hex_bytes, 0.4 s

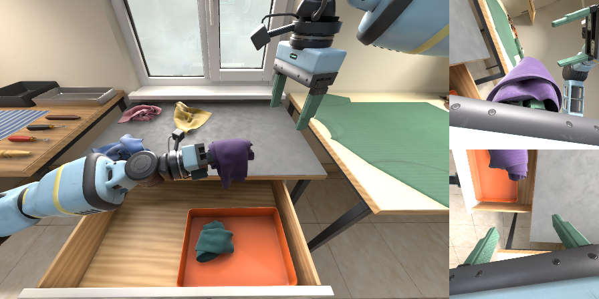R 138 163 297, 0 100 0, -28 0 96, 90. L 26 262 268, 97 -3 24, 10 -86 -50, 6. Base. Head 0 43. Camera 609, 0 68 73, 100 0 0

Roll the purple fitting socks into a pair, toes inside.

8008008008008008002E77FA7EF7FF7F17EA4F4EF7800800800800800
